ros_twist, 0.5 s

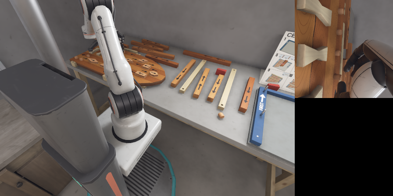R 541 428 922, 48 -57 -67, 77 64 0, 16, tips 24 40 155, 24 93 157, 9 62 105, -14 57 94, -30 55 85. Base. Camera -234 -299 1409, 60 41 -69, 55 -83 -1

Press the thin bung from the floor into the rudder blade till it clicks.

twist: {linear: {x: 0.000, y: 0.001, z: -0.021}, angular: {x: 0.00, y: 0.00, z: 0.00}}
gripper: {position: 0.016}
thumb: {thumb_x: 0.000, thumb_y: 0.000, thumb_z: 0.000}
index: {index_x: 0.000, index_y: 0.000, index_z: 0.000}
middle: {middle_x: 0.000, middle_y: 0.000, middle_z: 0.000}
ring: {ring_x: 0.000, ring_y: 0.000, ring_z: 0.000}
little: {little_x: 0.000, little_y: 0.000, little_z: 0.000}
cmd_vel: {linear: {x: 0.000, y: 0.000}, angular: {z: 0.000}}
